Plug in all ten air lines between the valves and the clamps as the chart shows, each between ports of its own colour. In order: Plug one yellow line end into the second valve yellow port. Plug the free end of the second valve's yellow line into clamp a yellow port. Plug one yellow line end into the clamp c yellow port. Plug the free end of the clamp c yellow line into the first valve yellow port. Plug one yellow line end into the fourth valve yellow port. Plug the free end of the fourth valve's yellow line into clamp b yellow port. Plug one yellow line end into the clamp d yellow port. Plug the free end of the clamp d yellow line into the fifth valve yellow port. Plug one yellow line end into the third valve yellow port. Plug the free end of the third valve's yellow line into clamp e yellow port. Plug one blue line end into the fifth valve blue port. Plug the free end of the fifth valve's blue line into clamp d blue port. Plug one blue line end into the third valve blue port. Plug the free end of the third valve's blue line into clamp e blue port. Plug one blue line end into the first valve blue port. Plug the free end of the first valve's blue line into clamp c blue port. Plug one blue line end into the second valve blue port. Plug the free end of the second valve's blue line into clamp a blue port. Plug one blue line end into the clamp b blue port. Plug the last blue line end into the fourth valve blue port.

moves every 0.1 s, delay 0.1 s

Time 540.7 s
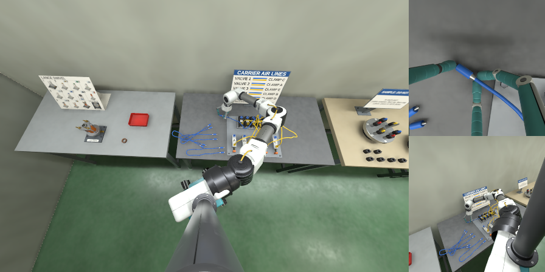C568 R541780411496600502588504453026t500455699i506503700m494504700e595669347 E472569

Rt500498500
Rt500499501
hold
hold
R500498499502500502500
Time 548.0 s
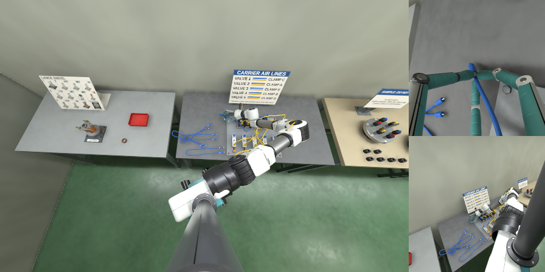C568 R541776411436569534561572468008t500487699i507501700m490505699e616665324 E472569

Rt500494501i497496498m499502500
Ri496501499
Rt500501500i500506501m500498500
Rt500504499
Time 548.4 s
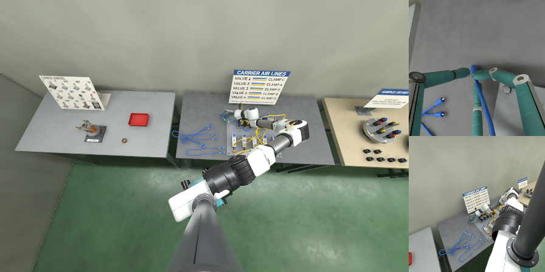C568 R541776411436569534561572468012t500481700i504499698m488508700e616665324 E472569

Ri502504501
Rt500502500
hold
hold
hold
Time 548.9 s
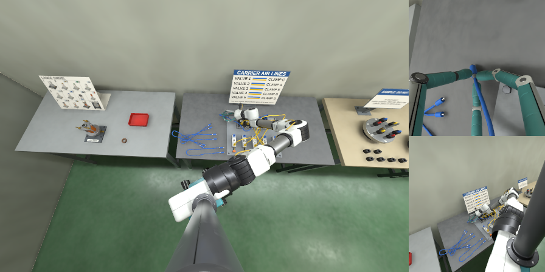C568 R541776411436569534561572468010t500485700i505503699m488507700e616665324 E472569

Rt500495500m506497500
hold
Rt500497500m505497500
Ri499501500
hold
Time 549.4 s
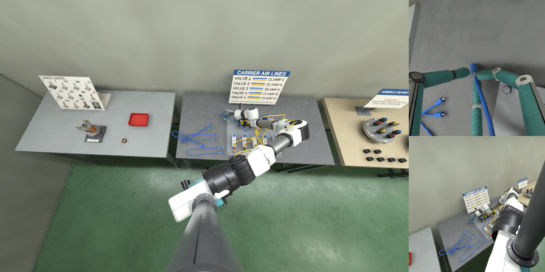C568 R541776411436569534561572468012t500480700i507502700m492505700e616665324 E472569

hold
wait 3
Rt500506501
hold
Rt500507500
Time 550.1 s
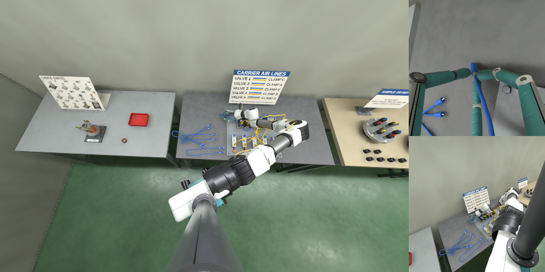C568 R541776411436569534561572468009t500484700i507502700m492505700e616665324 E472569

Rt500506499
hold
hold
hold
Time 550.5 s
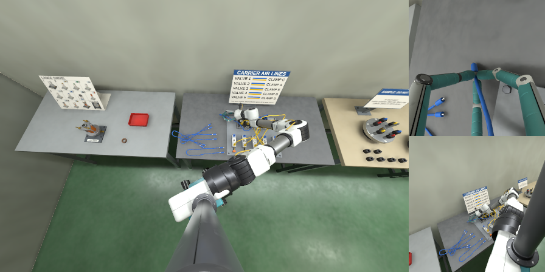C568 R541776411436569534561572468005t500490700i507503700m492505700e616665324 E472569

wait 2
Rt500504500i497500500m504497499
R500497499t500506500i495498500m506496499
R500490499t500507499
R500482499t500508499i493497499m507495499
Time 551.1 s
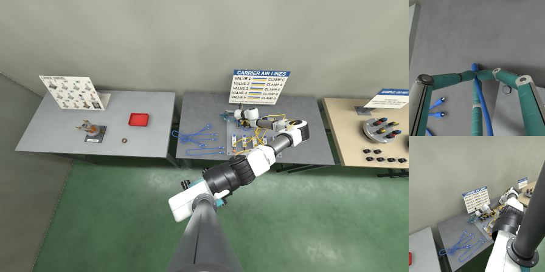C568 R541776411436569534561572468004t500491701i507503701m493505701e616664324 E472569

R499475498t500506498i495498498m505496498
R499475498t500513495i486493494m514491493
R499481498t500520491i478488489m523485488
Rt500524489i473485486m528483485
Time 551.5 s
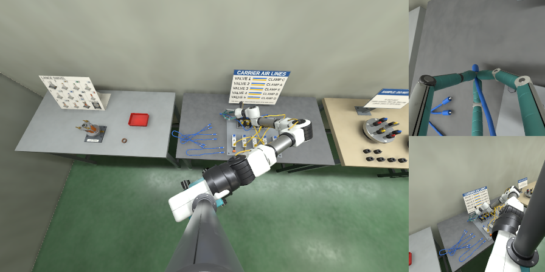C568 R541769411437569534561572468003t500492701i506503701m493505701e617660323 E472569

Rt500524490m527482486
hold
hold
hold
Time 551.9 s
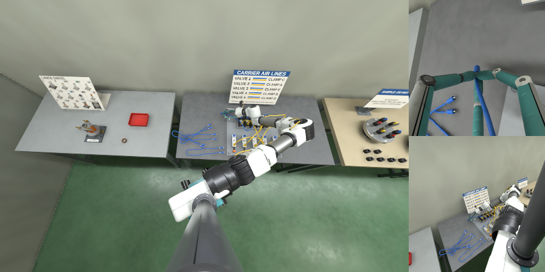C568 R541767411436569534561572468001t500493701i506503700m496505701e618658323 E472569

hold
hold
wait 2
R501488499500497498500
R502477499499494497500
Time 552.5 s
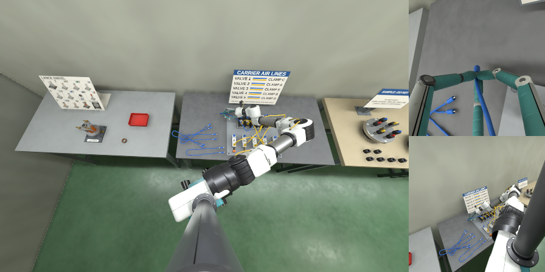C568 R541767411436569534561572468001t500492701i506503700m496505701e618659323 E472569

R505462499497490495500
R507453497496486493500
R510444498495483491500
R511439497495481490500
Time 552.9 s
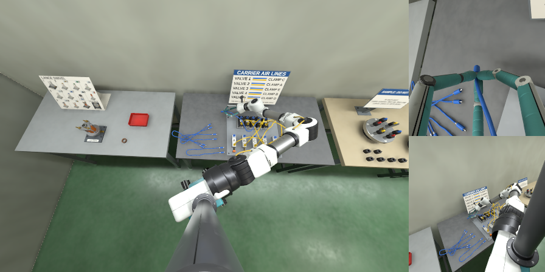C568 R543753410438575522571566476001t500492701i506504700m496505701e618652322 E472569

R512436497495480490500
R515436496496480490500
R523439495496480489500
R532444493497481489500
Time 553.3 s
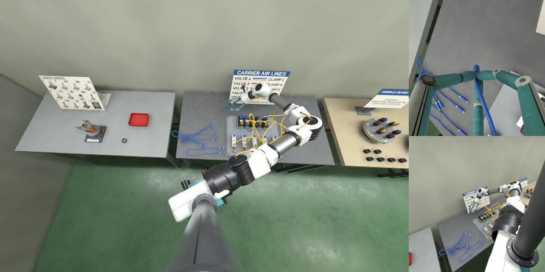C568 R547735409443582507581557488001t500492701i506504700m496505700e618650322 E472569

R542453491498482490500
R550463489498484491500
R555470488498485492500
R557475488499486493500
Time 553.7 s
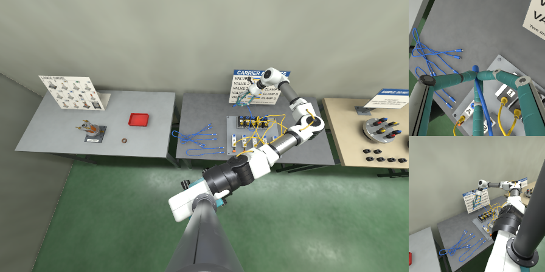C568 R563720406453588494588547504001t500492701i506504700m497506700e618648322 E472569

R558476487500487493500
R558477486500487493500
R557476484500487492500
R556476482500487493500
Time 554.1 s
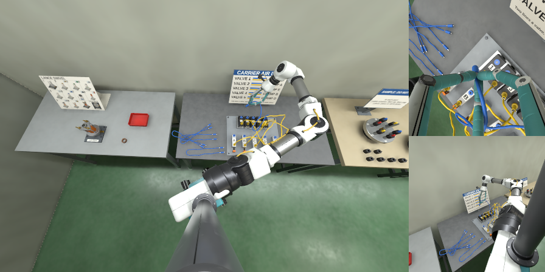C568 R586712401463592487590539520001t500492701i506504700m497505700e619644320 E472569

R555474480501488493500
R554473476501488492500
R552472474501487492500
R551472473501487492500
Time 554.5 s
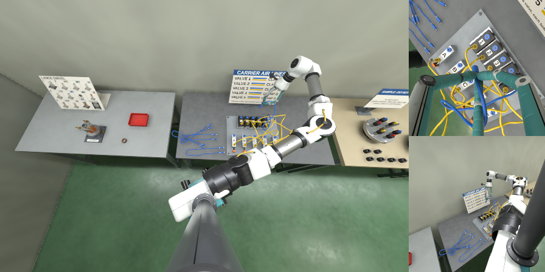C568 R606703394473595483589531534001t500492701i506504700m496505700e621637315 E472569

R551472473502487493500
R551473471502488493500t500523491i475485488m523483488
R550475468502488493500t500521492i477486490m521485489
R550479465503487493500t500518493i480488491m518486491
